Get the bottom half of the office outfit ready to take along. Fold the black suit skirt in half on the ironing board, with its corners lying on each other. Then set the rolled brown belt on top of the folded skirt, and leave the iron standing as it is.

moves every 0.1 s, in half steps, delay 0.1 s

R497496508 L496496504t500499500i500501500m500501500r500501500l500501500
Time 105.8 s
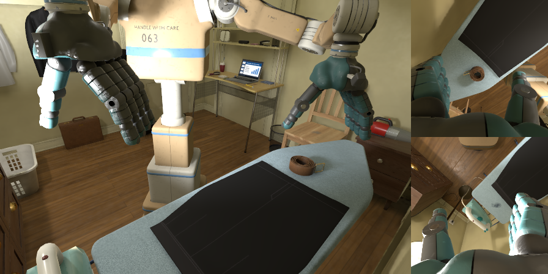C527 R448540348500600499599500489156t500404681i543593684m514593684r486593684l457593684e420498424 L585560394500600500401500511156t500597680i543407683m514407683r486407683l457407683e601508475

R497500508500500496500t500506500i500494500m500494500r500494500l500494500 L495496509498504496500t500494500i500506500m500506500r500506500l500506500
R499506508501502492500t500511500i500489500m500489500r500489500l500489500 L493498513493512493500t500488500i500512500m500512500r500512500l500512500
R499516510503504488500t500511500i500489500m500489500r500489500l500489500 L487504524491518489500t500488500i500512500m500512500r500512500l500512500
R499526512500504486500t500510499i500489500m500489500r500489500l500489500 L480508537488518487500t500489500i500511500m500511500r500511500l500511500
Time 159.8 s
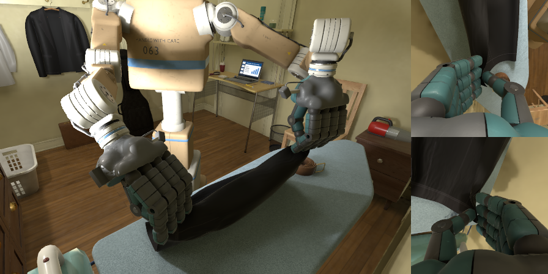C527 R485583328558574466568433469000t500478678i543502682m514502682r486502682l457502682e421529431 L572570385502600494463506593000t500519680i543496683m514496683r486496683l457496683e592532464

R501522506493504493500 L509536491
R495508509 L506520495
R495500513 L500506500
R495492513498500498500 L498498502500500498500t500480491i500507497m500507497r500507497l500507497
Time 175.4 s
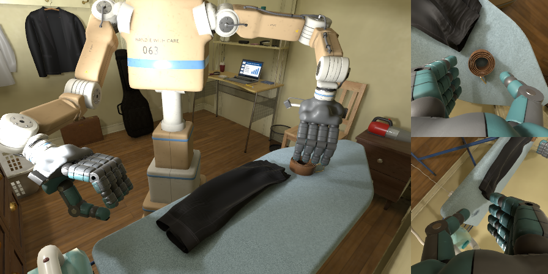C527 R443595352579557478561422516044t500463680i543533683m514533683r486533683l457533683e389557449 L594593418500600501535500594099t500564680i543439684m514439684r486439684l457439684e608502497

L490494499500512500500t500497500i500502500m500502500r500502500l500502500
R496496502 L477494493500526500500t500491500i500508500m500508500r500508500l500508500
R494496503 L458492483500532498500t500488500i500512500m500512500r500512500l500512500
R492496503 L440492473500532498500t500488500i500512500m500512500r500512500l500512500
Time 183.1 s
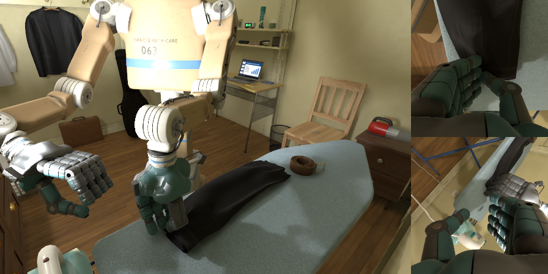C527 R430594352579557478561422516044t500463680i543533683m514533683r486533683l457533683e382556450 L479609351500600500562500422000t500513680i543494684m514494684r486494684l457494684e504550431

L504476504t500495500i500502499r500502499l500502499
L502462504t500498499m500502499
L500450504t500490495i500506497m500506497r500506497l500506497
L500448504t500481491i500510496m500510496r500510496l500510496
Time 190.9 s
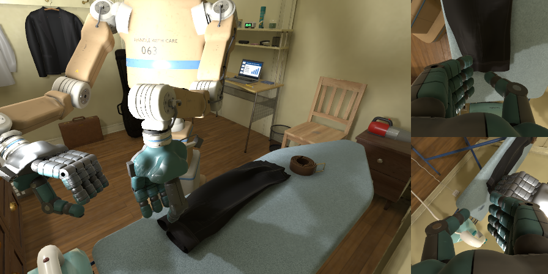C527 R428594352579557478561422516044t500463680i543533683m514533683r486533683l457533683e380556450 L478599352505600494562492422026t500526681i543474684m514474684r486474684l457474684e502552433

R486494504 L499502508493500495500
R488494503 L497500506493500495500
R488494503 L497502508493500495500i500499500l500499500
R488494503 L497502508493500495500
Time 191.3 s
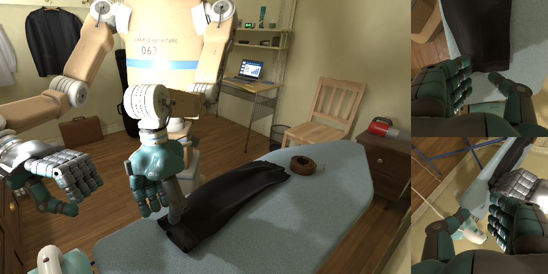C527 R424593352579557478561422516044t500463680i543533683m514533683r486533683l457533683e378555450 L478600353510599488562484423040t500535680i543469684m514469684r486469684l457469684e499555437

R490496503 L499500506493500495500
R494496505 L500502504493500495500
L500514504
L502524504
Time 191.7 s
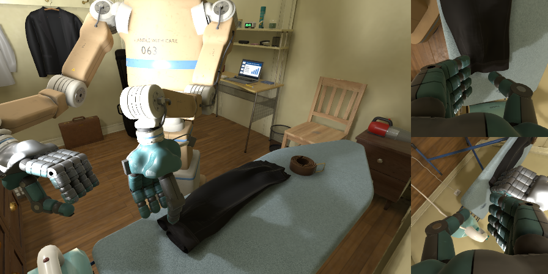C527 R421593352579557478561422516044t500463680i543533683m514533683r486533683l457533683e376554450 L477601353513598484561479424041t500535680i543468684m514468684r486468684l457468684e497557441

L504530504
L502530504
L502528504
L502524504
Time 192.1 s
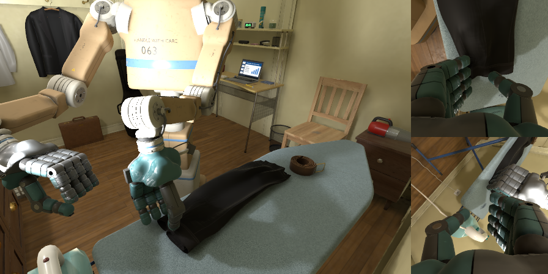C527 R421593352579557478561422516044t500463680i543533683m514533683r486533683l457533683e376554450 L477608353514598483561478424041t500535680i543468684m514468684r486468684l457468684e496559442

L502512502
Li500499500m500499500r500499500l500499500
L504510502
Li500498500m500498500r500498500
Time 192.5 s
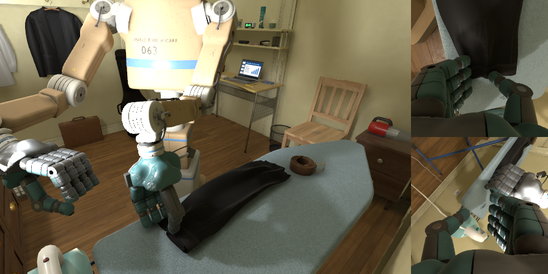C527 R421593353579557478561422516044t500463680i543533683m514533683r486533683l457533683e376554450 L477610353514598483561478424041t500536680i543469683m514469683r486469683l457469683e497558442

Lt500497500i500502500m500502500r500502500l500503500
L504506502t500495500i500504500m500504500r500504500l500504500
L506502499
L508502497t500495499i500504500m500504500r500504500l500504500
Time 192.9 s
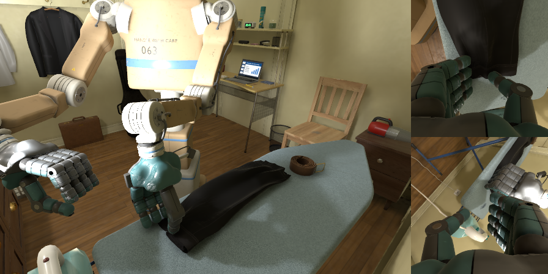C527 R421593352579557478561422516044t500463680i543533683m514533683r486533683l457533683e376554450 L477610353514598484561479424038t500534681i543471683m514471683r486471683l457471683e497558442

L508502497t500494499i500504500m500504500r500504500l500504500
L508502499496500498500t500494500i500504500m500504500r500504500l500504500
L510502499i500504500m500504500r500504500l500504500
L508502499496500496500t500495500i500504500m500504500r500504500l500504500
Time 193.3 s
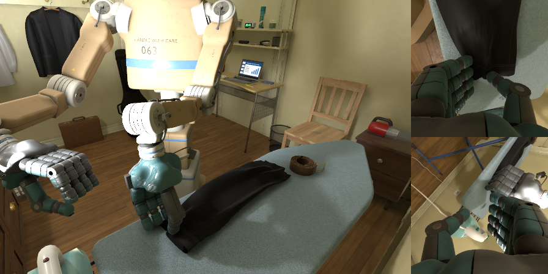C527 R421593352579557478561422516044t500463680i543533683m514533683r486533683l457533683e376554450 L477610352514597483561478424030t500530680i543474683m514474683r486474683l457474683e497558441

L508502499493500495500t500495500i500504500m500504500r500504500l500504500
L508502499493502495500t500495500i500505500m500505500r500505500l500505500
L510502497491502495500t500495500
L510504497491500493500t500495500i500505500m500505500r500505500l500505500
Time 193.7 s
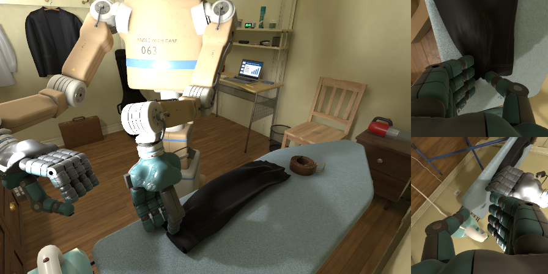C527 R421593352579557478561422516044t500463680i543533683m514533683r486533683l457533683e376554450 L478610352517596480560474425024t500527681i543477683m514477683r486477683l457477683e496559443

L508504499491500493500t500494500i500505500m500505500r500505500l500505500
L510506499493500493500t500494500i500505500m500505500r500505500l500505500
L510506497t500494500i500505500m500505500r500505500l500505500
L510506499498500498500t500494499i500505500m500505500r500505500l500505500
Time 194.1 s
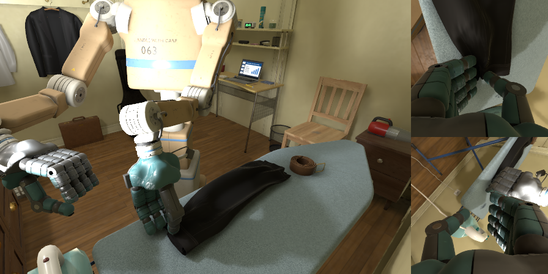C527 R421593352579557478561422516044t500463680i543533683m514533683r486533683l457533683e376554450 L478610351521594474559467426014t500523681i543483683m514483683r486483683l457483683e494560445

Lt500498499i500505500m500505500r500505500l500505500
L508504501i500505500m500505500r500505500l500505500
L508502501i500505500m500505500r500505500l500505500
Li500505500m500505500r500505500l500505500
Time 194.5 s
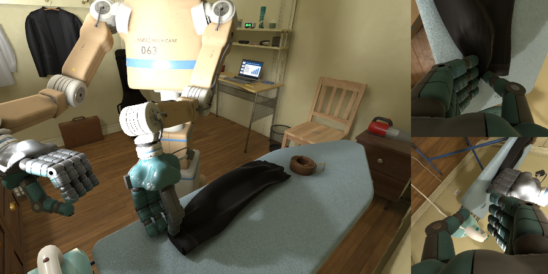C527 R421593352579557478561422516044t500463680i543533683m514533683r486533683l457533683e376554450 L479610350521594474559466427009t500522681i543487684m514487684r486487684l457487684e494561445

L506500503i500505500m500505500r500505500l500505500
Lt500499500i500506500m500506500r500503500l500506500
L506500501i500506499m500506499r500500499l500506499
Lt500495498i500503498m500503498r500503498l500503498
Lt500485494i500507497m500507497r500507497l500507497
Lt500476490i500510496m500510496r500510496l500510496
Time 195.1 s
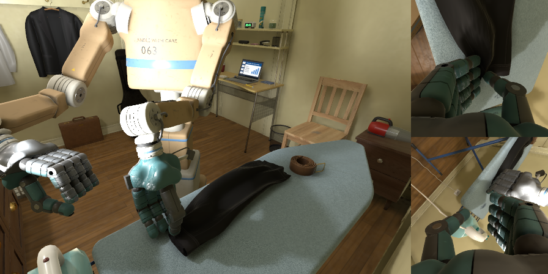C527 R421593352579557478561422516044t500463680i543533683m514533683r486533683l457533683e376554450 L479610350521594474559466427006t500524681i543492684m514492684r486492684l457492684e494561445

Lt500474488i500511495m500511495r500511495l500511495
Lt500477490
Li500509496m500509496r500509496l500509496
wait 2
L504492502
L506484501
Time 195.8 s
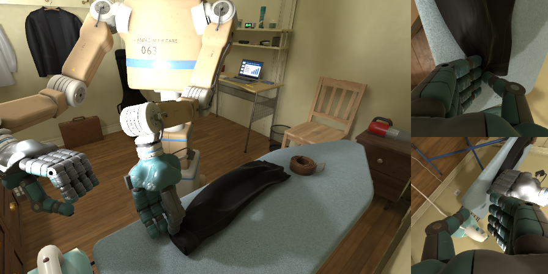C527 R421593352579557478561422516044t500463680i543533683m514533683r486533683l457533683e376554450 L479610350521594474559466427000t500519679i543494683m514494683r486494683l457494683e494561445

L508470499
L508458497
L509450493
L511452491
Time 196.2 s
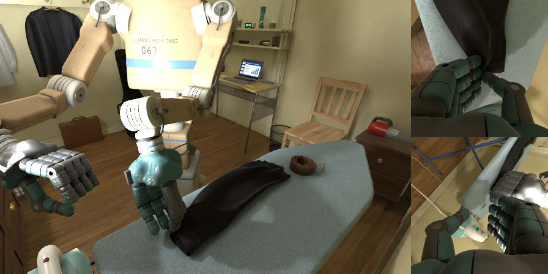C527 R421593352579557478561422516044t500463680i543533683m514533683r486533683l457533683e376554450 L480605349521594473559466427000t500519679i543494683m514494683r486494683l457494683e495560444

L507468493
hold
L502496502
hold
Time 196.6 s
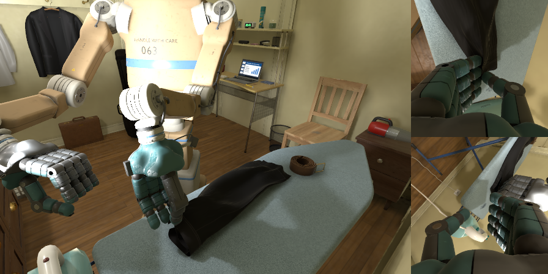C527 R421593352579557478561422516044t500463680i543533683m514533683r486533683l457533683e376554450 L481599348521594474559466426000t500519679i543494683m514494683r486494683l457494683e496558441

hold
L502496504
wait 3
L508496497509500507500
L513496490518500514500
L520494484524500519500
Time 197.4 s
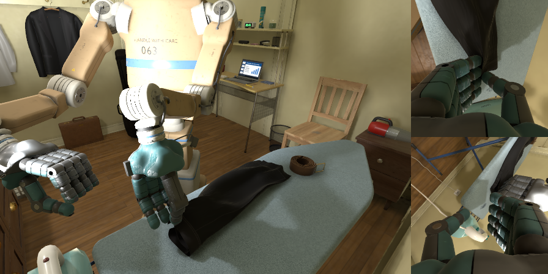C527 R421593352579557478561422516044t500463680i543533683m514533683r486533683l457533683e376554450 L482599348520595476559469426000t500519679i543494683m514494683r486494683l457494683e497557440

L522498483529500523500
L520500486529500525500
L519504490529500525500
L515508494525500523500
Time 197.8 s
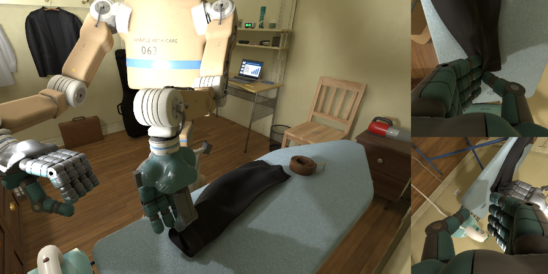C527 R421593352579557478561422516044t500463680i543533683m514533683r486533683l457533683e376554450 L485600344505600496562493422000t500519679i543494683m514494683r486494683l457494683e507545426

L512510497521500522500
L508514501512498519500
L509514505505498511500
L507514507498500500500
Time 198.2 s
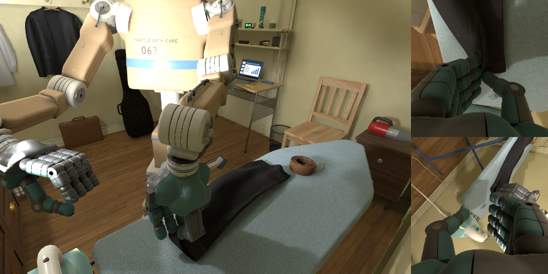C527 R421593352579557478561422516044t500463680i543533683m514533683r486533683l457533683e376555451 L487603342491599511562514422000t500518679i543494683m514494683r486494683l457494683e510529416

L505510507489500491500
L503512510484500484500
L505514509480502480500
L500510504477502478500
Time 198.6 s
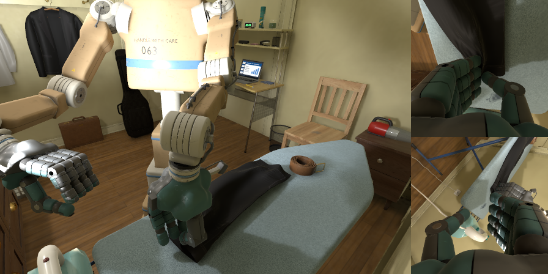C527 R421593352579557478561422516044t500463680i543533683m514533683r486533683l457533683e376555451 L488607341494600507563509422000t500518679i543494683m514494683r486494683l457494683e510534419

L501514506477500478500
L499510506484500486500
hold
hold
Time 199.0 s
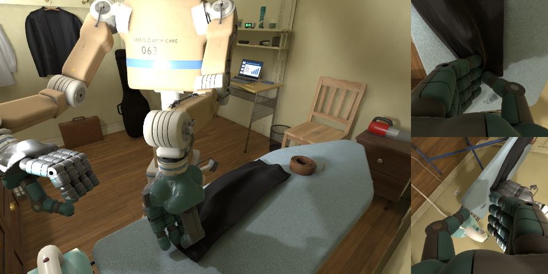C527 R421593352579557478561422516044t500463680i543533683m514533683r486533683l457533683e376554450 L488609340508599492562489422000t500519679i543494683m514494683r486494683l457494683e507546427

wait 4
Lt500479490
L501500506498500500500t500487494i500501498m500501498r500501498l500501498
L501500508t500503499i500486500m500486500r500486500l500486500
L499500508t500515501i500478500m500478500r500478500l500478500
